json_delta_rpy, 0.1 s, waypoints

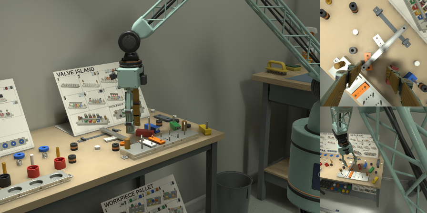R 246 -785 80, 1 1 -100, -100 -4 -1, 86. Base. Camera 1758 -305 621, -93 -23 -28, -23 97 -2

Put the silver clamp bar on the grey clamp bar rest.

{"arm": {"position": {"x": -21.1, "y": -67.8, "z": -6.0}, "rotation": {"roll": -0.7, "pitch": 0.4, "yaw": -32.9}}, "base": {"forward": -0.2, "left": 0.1, "turn_left": 0.0}}
